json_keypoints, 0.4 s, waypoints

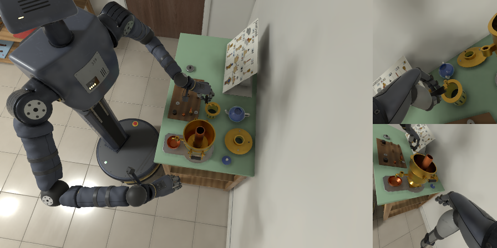R 520 -171 268, 0 0 -100, 46 89 0, 96, tips 15 -12 123, 21 106 124, 4 106 125, -13 107 122, -28 104 102. L 442 369 160, 19 12 -97, -84 -50 -23, 11, tips 14 -33 124, 24 -59 126, 7 -60 125, -10 -43 56, -22 -42 51. Base. Camera 675 -268 1313, -20 35 -92, 85 52 1
{"right": {"points": [519.9, -171.0, 387.9, 493.5, -222.8, 268.0, 546.6, -119.7, 267.9], "thumb": [15.0, -12.1, 123.0], "index": [21.1, 105.7, 124.2], "middle": [4.0, 106.3, 125.3], "ring": [-12.5, 106.7, 121.6], "little": [-28.2, 104.4, 102.2]}, "left": {"points": [418.6, 354.5, 276.9, 428.4, 361.3, 156.4, 454.7, 376.8, 163.5], "thumb": [14.2, -32.6, 124.1], "index": [23.7, -58.5, 126.4], "middle": [6.9, -59.6, 125.4], "ring": [-10.0, -43.2, 55.6], "little": [-22.0, -42.2, 50.6]}, "base": [0.0, 0.0, 0.000]}

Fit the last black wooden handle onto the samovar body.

{"right": {"points": [520.0, -171.4, 387.7, 493.6, -223.2, 267.7, 546.7, -120.0, 267.6], "thumb": [14.9, -12.0, 123.1], "index": [21.1, 105.6, 124.3], "ring": [-12.6, 106.7, 121.6]}, "left": {"points": [438.8, 341.5, 307.7, 454.4, 343.0, 188.3, 473.9, 344.1, 192.5], "thumb": [19.0, -60.5, 112.4], "index": [20.6, -41.0, 119.3], "middle": [5.2, -46.5, 118.4], "ring": [-10.3, -42.7, 55.7], "little": [-21.3, -41.3, 51.0]}}
